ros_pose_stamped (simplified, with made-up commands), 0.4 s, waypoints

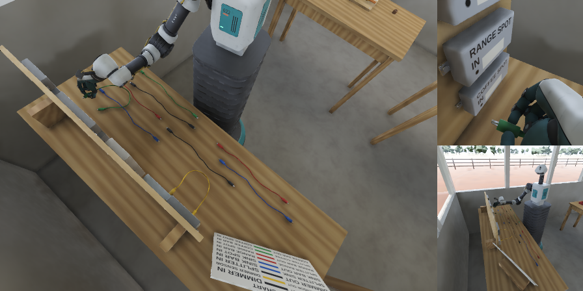R 507 -488 130, 49 2 -87, -8 -99 -7, 3, tips 19 34 106, 19 58 108, 7 45 63, -10 42 56, -22 41 51. Base. Camera 791 243 1009, -38 -8 -92, -45 89 11
pose: {position: {x: 0.5072, y: -0.4875, z: 0.1300}, orientation: {x: -0.966, y: 0.049, z: -0.251, w: 0.025}}
gripper: {position: 0.0025}
thumb: {thumb_x: 0.0186, thumb_y: 0.0336, thumb_z: 0.1062}
index: {index_x: 0.0189, index_y: 0.0576, index_z: 0.1076}
middle: {middle_x: 0.0066, middle_y: 0.0448, middle_z: 0.0629}
ring: {ring_x: -0.0104, ring_y: 0.0424, ring_z: 0.0562}
little: {little_x: -0.0218, little_y: 0.0413, little_z: 0.0515}
base: {forward: 0.0000, left: 0.0000, turn_left: 0.000}

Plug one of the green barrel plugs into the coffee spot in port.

pose: {position: {x: 0.4990, y: -0.5188, z: 0.0769}, orientation: {x: -0.971, y: 0.120, z: -0.203, w: 0.020}}
gripper: {position: 0.0006}
thumb: {thumb_x: 0.0185, thumb_y: 0.0390, thumb_z: 0.1033}
index: {index_x: 0.0199, index_y: 0.0500, index_z: 0.1036}
middle: {middle_x: 0.0066, middle_y: 0.0443, middle_z: 0.0633}
ring: {ring_x: -0.0100, ring_y: 0.0419, ring_z: 0.0563}
little: {little_x: -0.0214, little_y: 0.0411, little_z: 0.0514}
base: {forward: -0.0001, left: -0.0002, turn_left: 0.000}
